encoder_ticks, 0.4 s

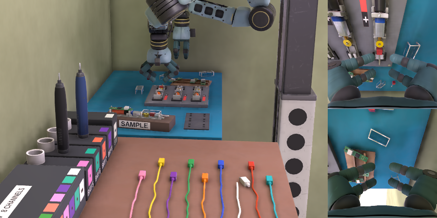R joints -24 3 15 126 9 -103 80, 280 -316 75, 0 0 -100, 0 -100 0, 24, tips 19 -20 109, 19 20 109, -19 19 109, -19 -20 109. L joints 54 3 -99 80 -124 63 85, 344 -109 40, 0 -21 -98, 100 2 0, 25, tips 18 21 109, 19 -21 109, -19 -21 109, -19 21 109. Torso joints 875. Base. Camera 160 1763 526, 9 -95 -30, -100 -9 0
1770,2085,2214,3484,2153,877,2961,24,19,-20,109,19,20,109,-19,19,109,-19,-20,109,2665,2085,921,2957,643,2762,3014,25,18,21,109,19,-21,109,-19,-21,109,-19,21,109,875,0,0,2048

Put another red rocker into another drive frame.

1769,2085,2214,3485,2153,877,2961,24,19,-20,109,19,20,109,-19,19,109,-19,-19,109,2679,2265,994,3055,621,2789,3220,25,18,21,109,19,-21,109,-19,-21,109,-19,20,109,875,0,0,2048
